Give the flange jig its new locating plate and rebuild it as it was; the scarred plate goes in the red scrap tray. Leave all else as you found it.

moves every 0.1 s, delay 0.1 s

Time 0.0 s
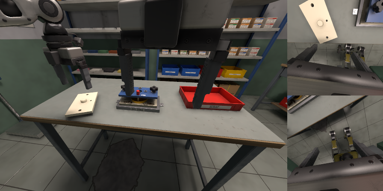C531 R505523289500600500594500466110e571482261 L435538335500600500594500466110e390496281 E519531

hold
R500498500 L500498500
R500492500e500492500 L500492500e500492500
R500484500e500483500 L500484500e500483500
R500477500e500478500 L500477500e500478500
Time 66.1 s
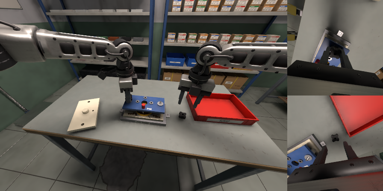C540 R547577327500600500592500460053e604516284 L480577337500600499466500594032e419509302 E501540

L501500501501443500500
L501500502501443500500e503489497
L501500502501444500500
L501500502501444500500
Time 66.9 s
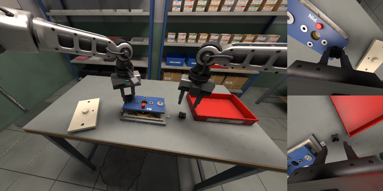C540 R547577327500600500592500460053e604516284 L480577337500600500407500462032e422502300 E501540

L500500502500443501500
L499500501500443501500
L499500501500447501500
L499500501500467501500
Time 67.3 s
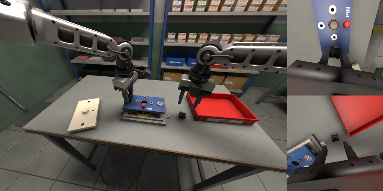C540 R547577327500600500592500460053e604516284 L481577337501600500468500405032e425497299 E501540

hold
hold
hold
L499500501500500500521
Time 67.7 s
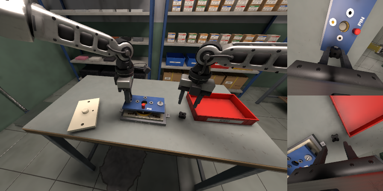C540 R547577327500600500592500460053e604516284 L481577337500600500497500400032e426495298 E501540

hold
hold
hold
L500500499500513501500
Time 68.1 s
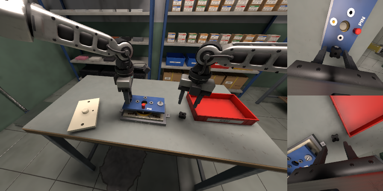C540 R547577327500600500592500460053e604516284 L480577337501600500497500400053e426495298 E501540

L500500499500536501500
L500501500500551500500e494509504
L500500501500556500500
L500500500500557500500
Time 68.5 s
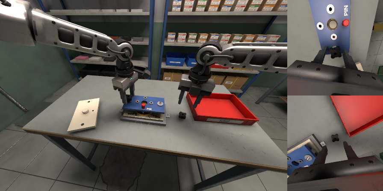C540 R547577327500600500592500460053e604516284 L480577337500600500444500417053e424498299 E501540

L500500500500556500500
L500500500500556500500
L500500500500557500500
L500500500500557500500e496508502
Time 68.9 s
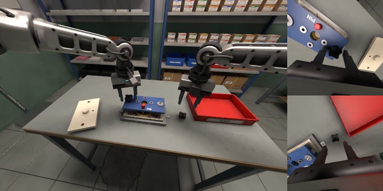C540 R547577327500600500592500460053e604516284 L480577337500600500401500488053e421503301 E501540

L500500500500556500500
L500500500500556500500
L500500500500557500500
L500500500500557500500
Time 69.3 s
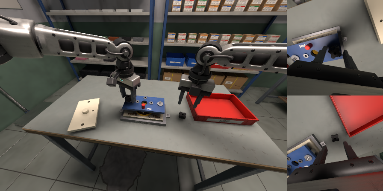C540 R547577327500600500592500460053e604516284 L480577337500600500426500567053e419507302 E501540

L500500500500556500500e498505501
L500500500500556500500
L500500500500557500500
L500501500500557500500
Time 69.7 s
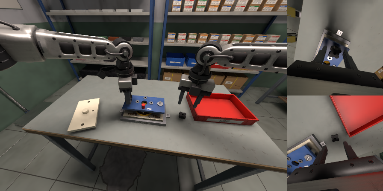C540 R547577327500600500592500460053e604516284 L480577337500600500502500600053e418510302 E501540

L500500500500556500500
L500500500500556501500e500504501
L500500500500557500500
L500500500500557500500
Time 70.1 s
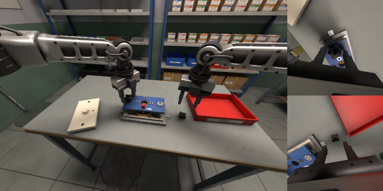C540 R547577327500600500592500460053e604516284 L480577337500600500577500564053e417514303 E501540

L500500500500556500500
L500500500500544500460
L500500500500521500460
L500500500500505500462
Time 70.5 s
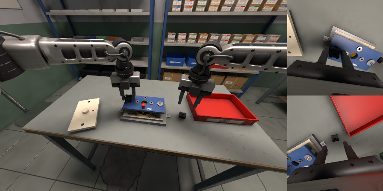C540 R546577327500600500592500460053e604516284 L480577337500600500600500497032e417517304 E501540

hold
L500500500500487500500e501494499
L500500500500464500500
L500500500500449500500
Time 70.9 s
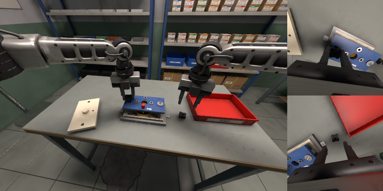C540 R547577327500600500592500460053e604516284 L480577337500600500599500512032e417516303 E501540

L500500500500444500500
L500500500500444500500
L501500500500444500500e503492499
L501500500500443500500
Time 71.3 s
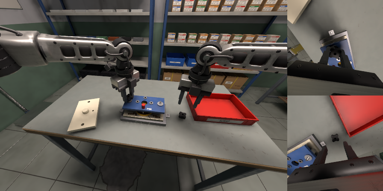C540 R547577327500600500592500460053e604516284 L480577337500600500558500582032e417514303 E501540

L501500500500443500500
L501500500500443500500
L501500501500443500500e503491498
L501500501500443500500
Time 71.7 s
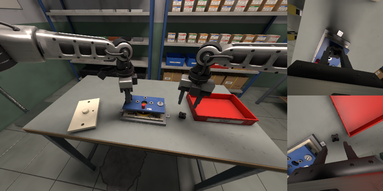C540 R547577327500600500592500460053e604516284 L480577337500600500476500597032e418511303 E501540

L501500501500443500500
L501500501500444500500
L501500501500444500500e504489497
L501500502500443500500
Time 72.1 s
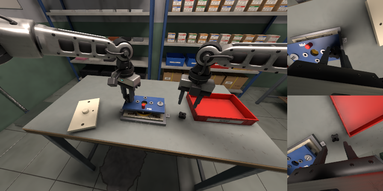C540 R547577327500600500592500460053e604516284 L480577337500600500411500546032e419507302 E501540

L501500502500443500500
L500500502501443500500
L500500502501443500500
L500500502500443500500e507487496
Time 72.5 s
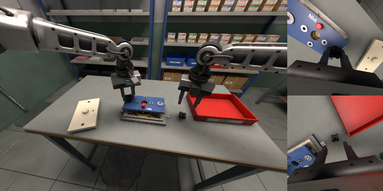C540 R547577327500600500592500460053e604516284 L480577337500600500407500462032e421503301 E501540

L500500502501443500500
L500501502501443500500
L499501501500443500500
L499501501500456500500
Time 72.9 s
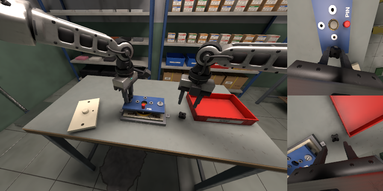C540 R547577327500600500592500460053e604516284 L481577337500600500468500405032e424498299 E501540

L499501501501479500500
hold
hold
L499501501500500500521
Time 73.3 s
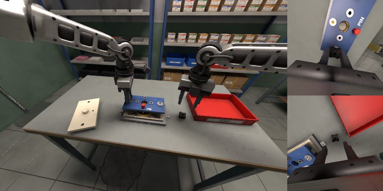C540 R546577327500600500592500460053e604516284 L481577337500600500497500400032e426495298 E501540

hold
hold
hold
L500499500501504500500
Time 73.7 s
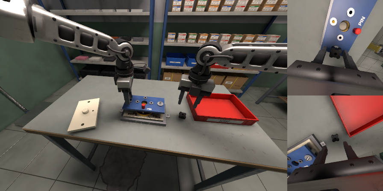C540 R547577327500600500592500460053e604516284 L480577337500600499497499400053e426496298 E501540

L500499500501525500500
L500500500500548500500
L500501500500557501500
L500500500500559500500
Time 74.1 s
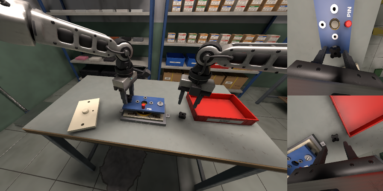C540 R547577327500600500592500460053e604516284 L480577337500600500442500419053e423499299 E501540

L501500500500559500500e495509503
L500500500500559500500
L500500500500560500500
L500500500500559500500
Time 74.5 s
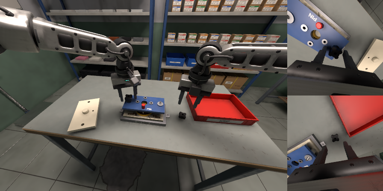C540 R546577327500600500592500460053e604516284 L480577337500600500401500484053e421502300 E501540

L500500500500559500500
L500500500500559500500
L500500500500559500500e498505501
L500500500500559500500
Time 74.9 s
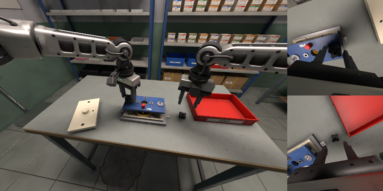C540 R547577327500600500592500460053e604516284 L480577337500600500426500567053e419508302 E501540

L501500500500560500500
L500500500500555500460
L500500500500534500460
L500500500500512500460
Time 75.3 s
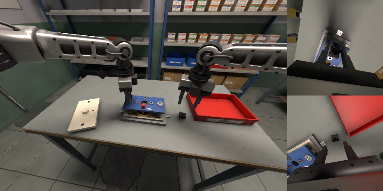C540 R547577327500600500592500460053e604516284 L480577337500600500498500600033e418511302 E501540

hold
L500500501500496500500
L500500501501478500500
L500500501501459500500
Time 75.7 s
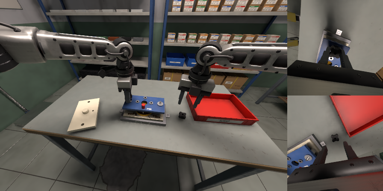C540 R547577327500600500592500460053e604516284 L480577337500600500497500600032e418511303 E501540

L500500501500449500500e503490498
L500500501500447500500
L500500501500448500500
L500500500500448500500
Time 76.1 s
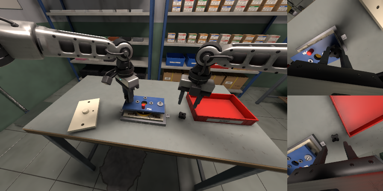C540 R547577327500600500592500460053e604516284 L480577337500600500429500571032e419508302 E501540

L500500500500448500500
L500500500500448500500e505489497
L500500500500447500500
L500499500500447500500
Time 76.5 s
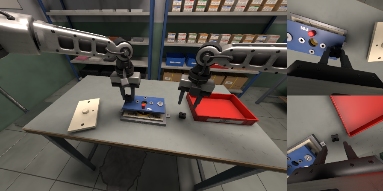C540 R547577327500600500592500460053e604516284 L480577337500600500400500500032e420504301 E501540

L500499500500448500500
L500498500500448500500
L500498500500448500500
L501497500500451500500e508487496
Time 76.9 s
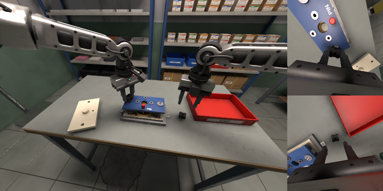C540 R547577327500600500592500460053e604516284 L480576337500600500430500428032e422500300 E501540

L500499500500470500500
L500500500500489500500
hold
L500500500
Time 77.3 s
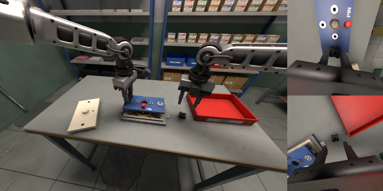C540 R547577327500600500592500460053e604516284 L480576337500600500462500408032e424497299 E501540

L500498500
L500492500
R499499500500502500540 L500486500
R491497501500507500540 L499486500
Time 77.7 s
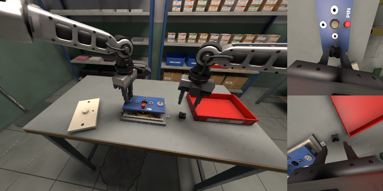C540 R546577327500600500592500460053e604516284 L480574337500600500461500408032e424497298 E501540

R480494503500515500540 L497490501
R464488506500528500517e472485518 L487495502
R450483508500539500500 L474499504
R441478508500545500500 L457500506
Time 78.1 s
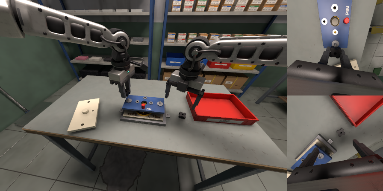C540 R535573329500600500574500433110e597512288 L476570338500600500461500408032e422495297 E501540

R439476508500548500500 L445500508
R440477508500548500500 L441500509e458514485
R445480507500544500500 L440500509e461516484
R459486506501533500500 L440500509e465516483
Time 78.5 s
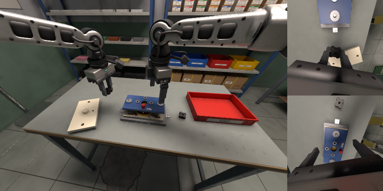C540 R509563333500600499513499401110e575505298 L453570341501600500461500408032e406499291 E501540

R474492504501521501500 L440500509e468519483
R488496502500510501500 L440501509
L440504509
L440514509
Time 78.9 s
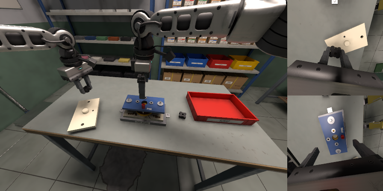C540 R499560334500600500486500401110e562502299 L426570346501600500461500408032e392506284 E501540

L441528509e484524492
L443538509
L449543508
L464542506
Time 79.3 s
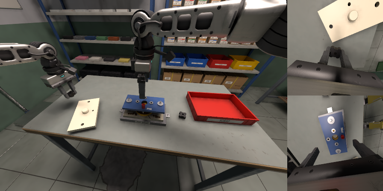C540 R499560334500600500486500401110e562502299 L401583349501600499461500408032e385515280 E501540

L479537503
L491526502
L498515501
L501506501
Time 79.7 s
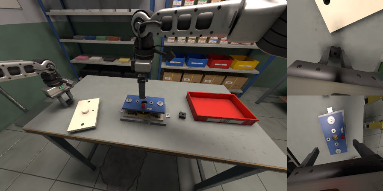C540 R499560334500600500486500401110e562502299 L392597351500600500461500408032e384523282 E501540

L501502500
hold
hold
R500507499500501500500
R501516499
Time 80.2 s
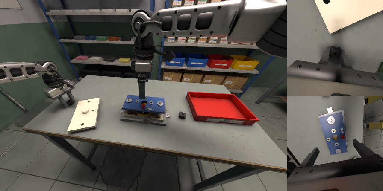C540 R499560334500600500486500401110e562502299 L392598351500600500461500408032e384523282 E501540

R501525499e501507503
R501531500 L500501500500500500521
R500534500
R500533500
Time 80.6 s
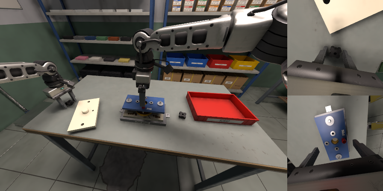C540 R499572334500600500485500401110e562505301 L392599351500600500461500408053e385523282 E501540

R500525500
R500516500 L500498500
R500508500 L500491500
R500504500500500500460 L501481500500501500491
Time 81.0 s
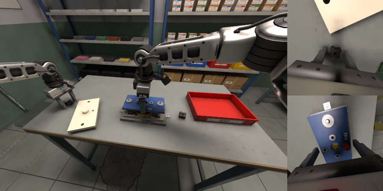C540 R499582334500600500485500401110e562511302 L392597351500600500461500408053e384523282 E501540

R500501500500500500460 L505469499500507500500
R500500500500500500460 L510459499500515500500
R500500500500500500490 L519454497500528500500
R500500500500500500490 L528455496500541500500
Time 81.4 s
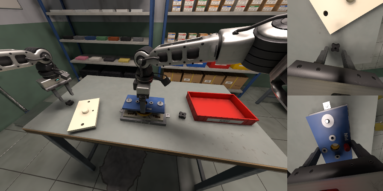C540 R499582334500600500485500401095e562511303 L396583350500600500446500416044e384519280 E501540

R500497500500500500490 L534463495499549500500e505484500
R500493500 L536472495499552501500e508484504
R500484500 L536484494500552500500
R500476500 L536495494500553500500
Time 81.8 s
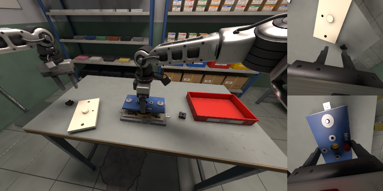C540 R499581334500600499485499401095e562510302 L410568348499600500403499474044e386512280 E501540

R500469500 L536500494499553500500
R502468499 L537501495499553500500
R506472496 L537500495500553499500
R511478492 L536500494500553499500e510498510
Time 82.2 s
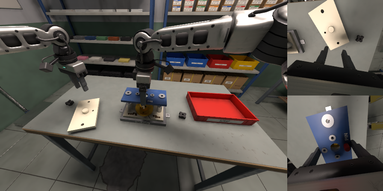C540 R500568333500600500485500401095e563505301 L426568345500600500415500552044e389512283 E501540

R518486488 L536500494500553500500e512496511
R525492484 L536500494500553500500e513498512
R532496480 L536500495500553500500e515499513
R536498477 L536500494500553500500
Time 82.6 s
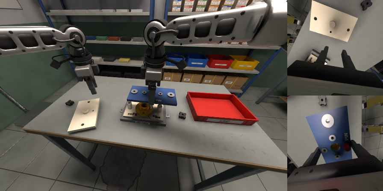C540 R509564328500600500485500401095e572502297 L442568343500600500479500598044e394511288 E501540

R539498475e540496480 L537500494500553500500
R541498474e541496476 L536500494500553500500
R541499474e541500474 L536500495499552500500
R541500474e540505472 L536500495499552500500
